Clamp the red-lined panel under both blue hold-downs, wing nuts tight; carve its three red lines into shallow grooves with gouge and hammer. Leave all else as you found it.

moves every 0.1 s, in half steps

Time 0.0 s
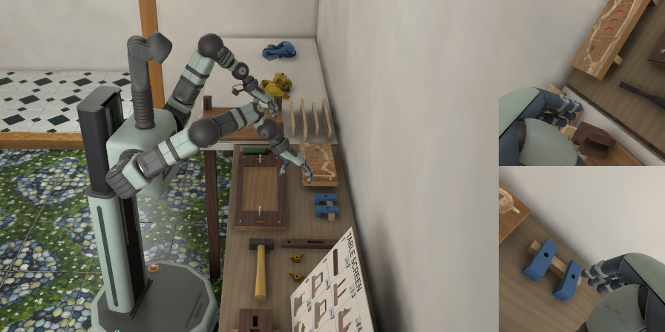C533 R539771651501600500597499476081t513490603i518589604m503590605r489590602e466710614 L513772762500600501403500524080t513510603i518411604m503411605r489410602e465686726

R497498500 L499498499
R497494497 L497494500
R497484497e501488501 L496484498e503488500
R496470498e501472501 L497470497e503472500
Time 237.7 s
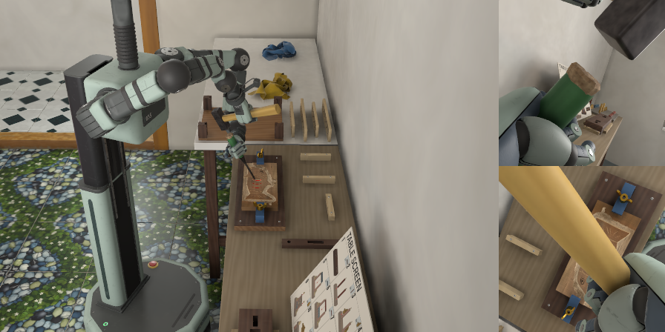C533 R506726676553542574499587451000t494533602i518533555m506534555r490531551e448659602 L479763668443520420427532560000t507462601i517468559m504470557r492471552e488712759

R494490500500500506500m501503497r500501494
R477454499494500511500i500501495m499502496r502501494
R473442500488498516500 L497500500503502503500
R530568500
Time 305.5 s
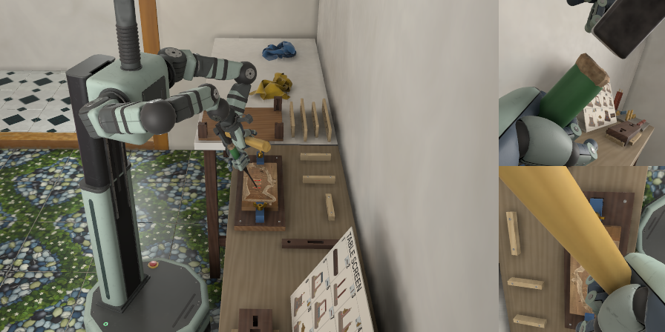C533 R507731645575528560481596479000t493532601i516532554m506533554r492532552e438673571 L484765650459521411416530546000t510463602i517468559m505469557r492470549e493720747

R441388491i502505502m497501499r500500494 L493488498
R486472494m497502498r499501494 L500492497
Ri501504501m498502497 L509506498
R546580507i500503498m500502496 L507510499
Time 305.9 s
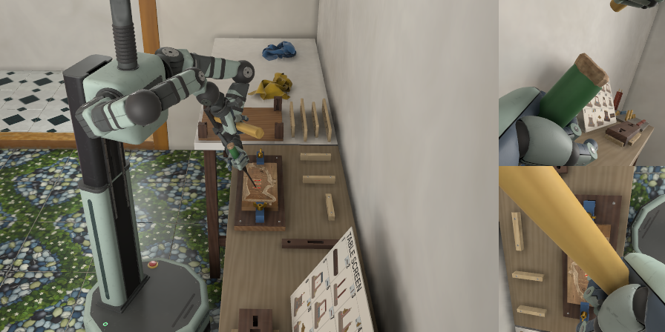C533 R501718644576527560483596479000t493532601i518535558m503534555r491531550e432666570 L484765650459521411416530546000t510463602i517468559m505469557r492470549e493719746

R591700521i499501496m502502496r501501494
R548626511
R448400490e454446479
R413310481i500500494m501501499r500504501 L494494500
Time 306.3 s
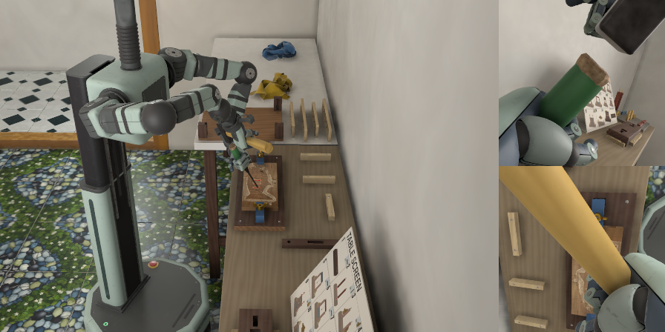C533 R505724644576526560483596479000t493533602i517535556m504534554r492530549e439673571 L485765649459521411416530546000t510463602i517468559m505469557r492470549e493719746

R442386492i500500494m502501498r500504500 L496488501
R489472497i501500494r499505502 L504492499
R511500498i501500494m501502497r499503499 L511506498
R548582506m500502496r499502496 L509510498
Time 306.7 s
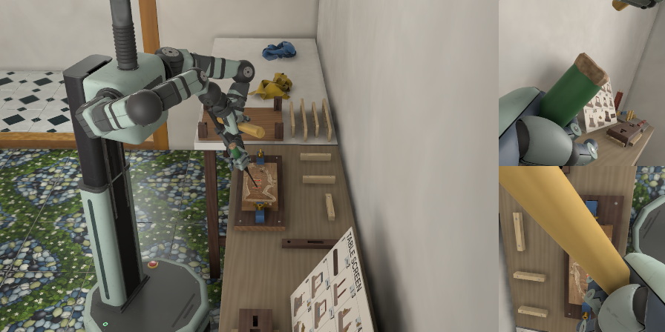C533 R501717644575527560482596479000t493533601i518533555m506534555r491533553e433666570 L485764650459521411416530546000t510463602i517468559m505469557r492470549e493719746

R591700518m499502496r500501494
R548624511i500503499m499500499r501499495 L496500501
R447398491i499504500m498501498r501499495e454444479
R410310483i499505501r501500494 L493494501
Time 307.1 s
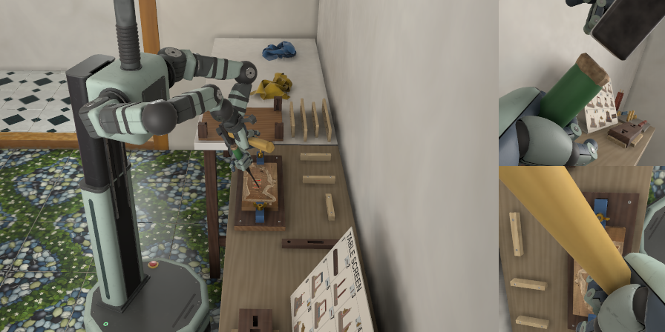C533 R507724644576526560483596479000t493532601i517534556m504533555r492531552e439673572 L486765649459521411416530546000t510463602i517468559m505469557r492470549e493719746

R440386492m499502496r501501494 L493488501
Ri500503498r501502494 L500492500
Ri500501495m501502495 L510506499
R545580508 L507512499
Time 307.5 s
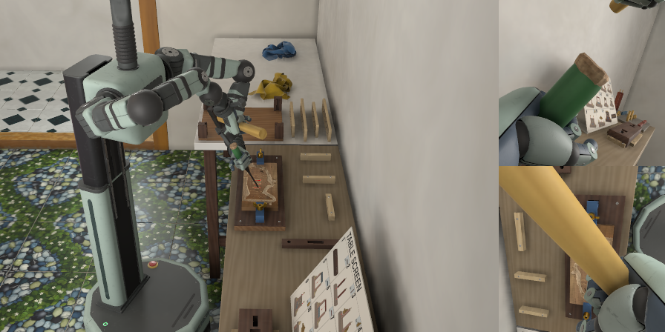C533 R504718644576527560483596479000t493533601i516535556m504533554r493530549e433666570 L486765649459521411416530546000t510463602i517468559m505469557r492470549e493719746

R591700521
R549626510e555580520
R448400490i502501497m500501500r499503500e456448478
R412310482i503501496r497505502 L496494501
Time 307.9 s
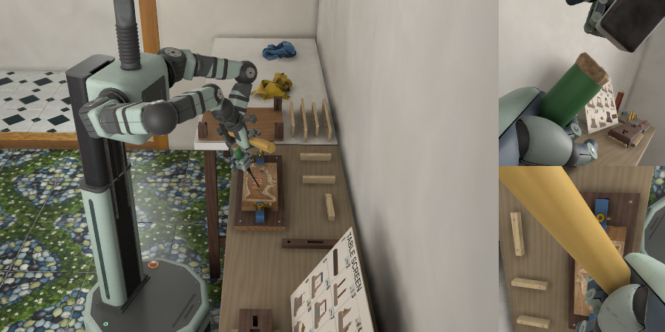C533 R507723644576526560483596479000t493532602i517534556m504533555r492530551e440674572 L487765649459522411416530546000t510463602i517468559m505469557r492470549e493719746

R442390492i503501496m501502499r497505502 L496490504
R487472498i502501495m501502497r498504500
R508498500i500501495m501502496r500502497 L510506499
R544580507i498501495m500501495r502501494 L507510499
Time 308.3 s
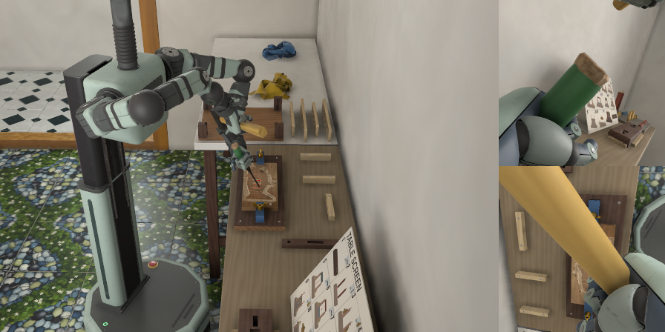C533 R505718644576527560483596479000t493533601i518533555m505534555r490533553e434666571 L487765650459521411416530546000t510463602i517468559m505469557r492470549e493718746

R591700518
R549624510
R448400490e457448479
R406310482i501503499m499501499r500500497e420396467 L490492501
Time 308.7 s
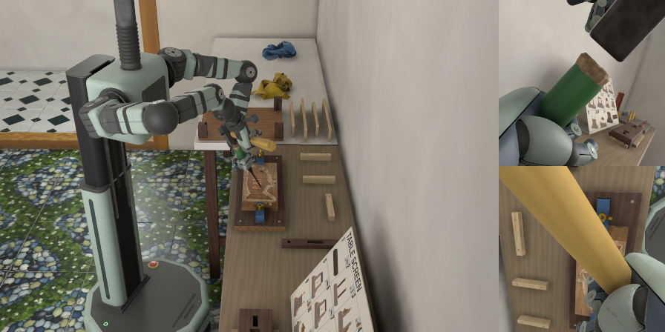C533 R508724644576526560483596479000t493532601i517532554m505533554r492533552e440674572 L488765650459521411416530546000t510463602i517468559m505469557r492470549e493718746

R430390493i501504501 L481482503
R476494500i501505502m499502498r499500494 L480482502
R505554509m500502497 L481500503e495508507
R512564508i500503499r500501494 L484512503e494516502
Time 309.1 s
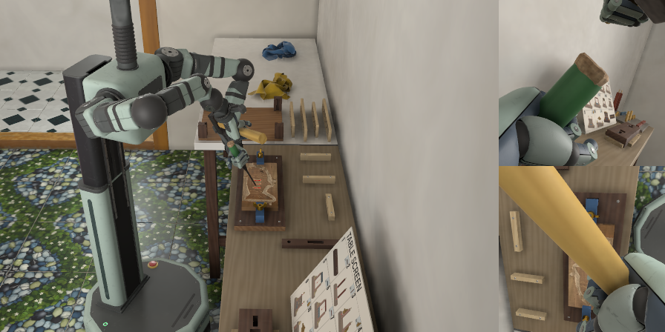C533 R503725645575527560482596479000t493532601i518536558m504534555r491531551e436669571 L483764650459521411416530546000t510463602i517468559m505469557r492470549e492718748

R507542505i500501496m501502496r501501494 L489512502e496514498
R498514504 L490506501
R491502502 L492502500
hold
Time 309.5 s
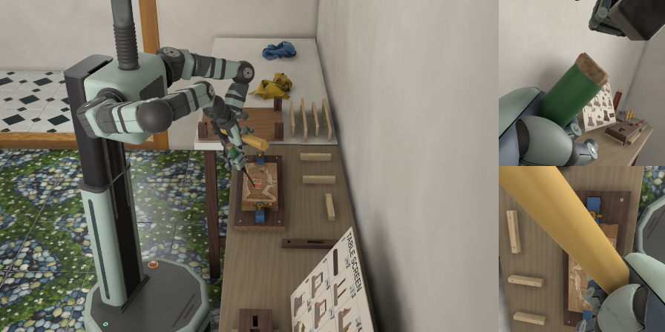C533 R504729646576527560483596479000t493533601i517535557m505533554r492531550e438672571 L482765651459521411416530546000t510463602i517468559m505469557r492470549e492720748

Ri500500495m499501499r500502498
Ri500500494m499501498r500502497
Ri500500494
R492488497500502506500i500500494m500502497r500501495
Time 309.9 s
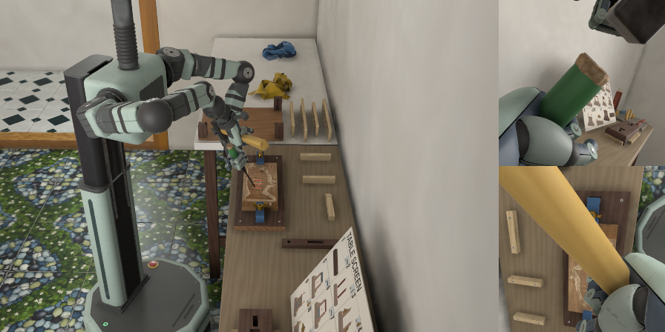C533 R504729646576527560482596479000t493533602i517534555m504533555r492532552e438672571 L483765650459521411416530546000t510463602i517468559m505469557r492470549e492720747

R475454490496506514500i499500493m500502496r500501494 L499500501499498501500
R476456492495506518500m501502496 L500500500
R537586505496504514500 L499500501497498500500
R579678513500502508500
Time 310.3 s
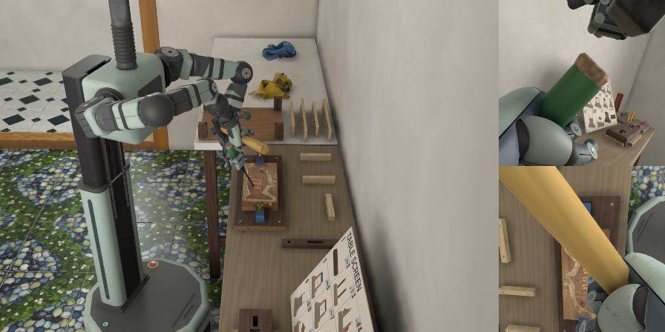C533 R507738646575536556474593476000t493533601i516532554m505533554r492531550e441671575 L482765651460520410416531544000t510463602i517468559m505469557r492470549e492721747

R511524498e510518502
R426332480i501504501m500501500r500502501e425406467 L503498497
R419338481i502505502r500504501 L490490498
R455434492m499502498 L487486498
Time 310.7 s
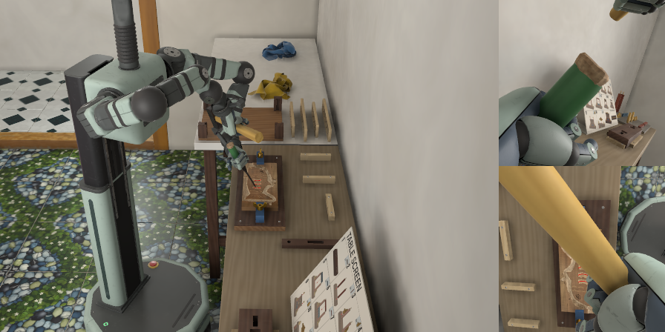C533 R498719643575535556474594476000t493533602i517534556m505534555r492532552e435664573 L482764650460520410416531544000t510463602i517468559m505469557r492470549e492720747

Ri502504501m499502497r500503497 L500498497
R523530501i501503499m499502496r500501494 L509510498
R572642511i500501496m500501495
R587692516
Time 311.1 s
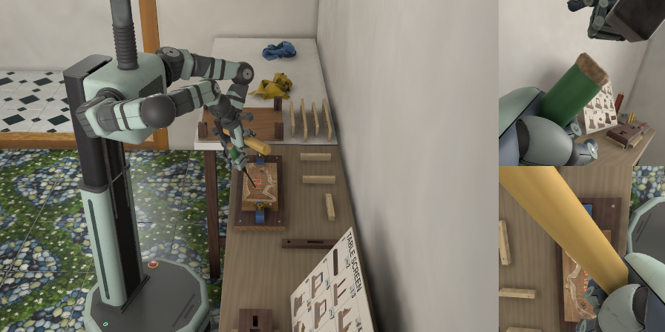C533 R509738645575536556473593476000t493533601i518535557m504534555r492531551e441671575 L483765650460520410416531544000t510463602i517468559m505469557r492470549e492721747

R503520500
R419328484i499501495m501501499r500501499e425406470 L496496498
R420336485i498500494r500502498 L492490500
R462434494i498501494m501502498r500501495 L496486498
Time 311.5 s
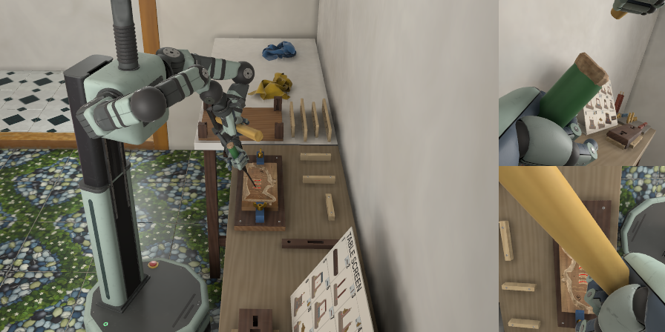C533 R499719643575535556474594476000t493533602i517533555m505533555r492532552e435665573 L483764650460520410416531544000t510463602i517468559m505469557r492470549e492720747

R503490497i499501494m501502497r500501494 L509498498
R525530501i500501494m501502496 L511512498
R570640513i501501495m500502496
R584692516
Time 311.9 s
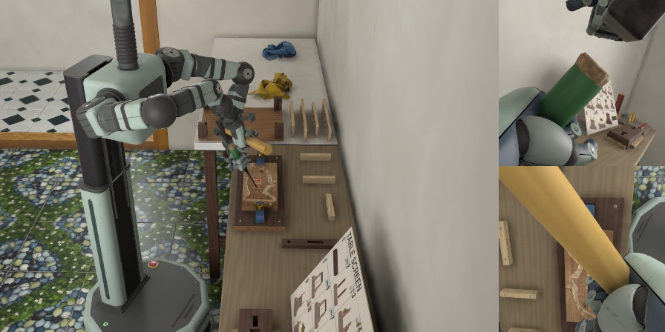C533 R510738645575536556473593476000t493533602i517533554m505533554r492531550e441671575 L485765650460520410416531544000t510463602i516468559m505469557r492470549e492721746

R500518500
R419330484i501503499m500501499r500502500e427406469 L497496500
R422338484i501504501m499501499r500504501 L496492501
R466434495i501505502m499502498 L500488500
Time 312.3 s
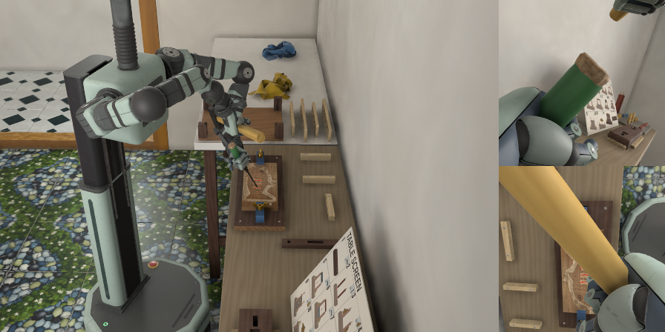C533 R500719643575535556474594476000t493533601i517533556m504534555r492532552e435665573 L484764650460520410416531544000t510463602i517468559m505469557r492470549e492720747

R504492499m499502497r500503498 L510500499
R525530501m499502496r500501495 L510510499
R569640511i500502496m500501494r500501494 L501508499
R581690516
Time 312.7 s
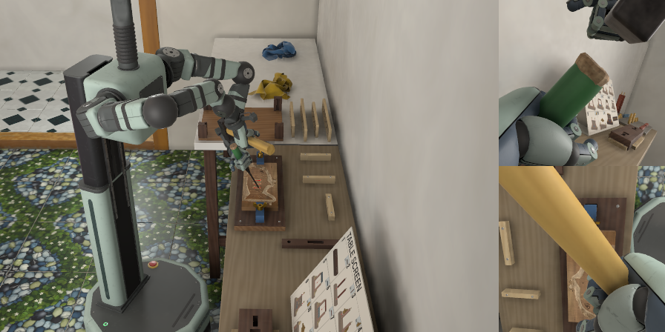C533 R511738645575536556473593476000t493533601i517535557m504534554r492531551e442671576 L486765649460520410416531544000t510463602i517468559m505469557r492470549e492720746

R501520501e510516502
R419330484i500500495m501501500r500501499e428408468 L497498500
R420336485i500500494r499502499 L494494502
R463434495i500500494m501502499r500501495 L498490504
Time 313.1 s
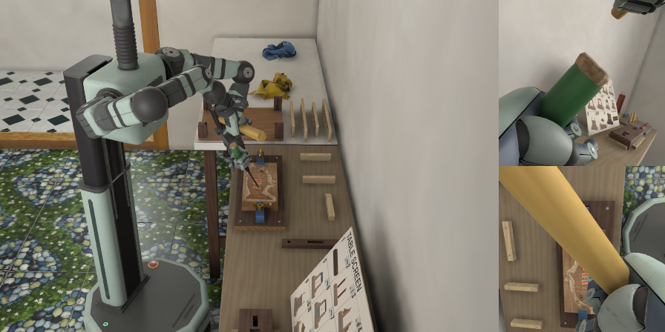C533 R501719643575535556474594476000t493533602i517534556m505533555r491532552e436665573 L485764650461520410416531544000t510463602i517468559m505469557r492470549e493720747

Ri500500494m501503498r500501494 L506498500
R524528503i499500494m501502497 L510510499
R567640512m500502496r500501494 L501508499
R581692516
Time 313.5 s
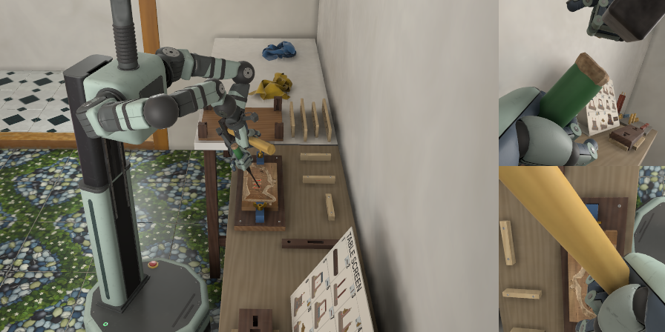C533 R512738645575536556473593476000t493533601i516532554m505533555r492531550e442672576 L487765650460520410416531544000t510463602i517468559m505469557r492470549e493720747

R500518500
R419328484i501504500m499501499r500502501e428406468 L499498501
R423340488i502505502m499501498r500504501e436416476 L496492504
R466436498m499501497 L500490503
